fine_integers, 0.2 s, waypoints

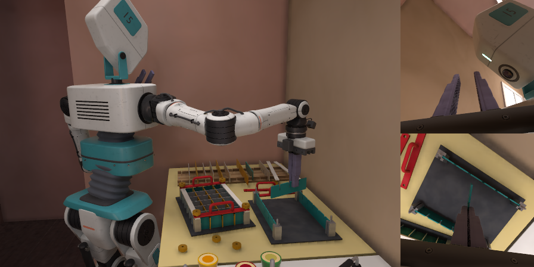R 182 -676 950, 1 1 -100, -55 -83 -1, 2. L 233 -27 1330, -14 -65 74, -92 36 14, 30. Base. Camera -838 -883 1347, 85 48 -21, 48 -87 -3
18204,-67569,95023,-29993,9064,-147,160,23282,-2659,132956,5423,-5489,10948,3014,0,0,0

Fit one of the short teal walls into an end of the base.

13833,-70748,94923,-29410,11034,-81,4,23299,-2639,132954,5422,-5480,10944,3013,2,-2,-3
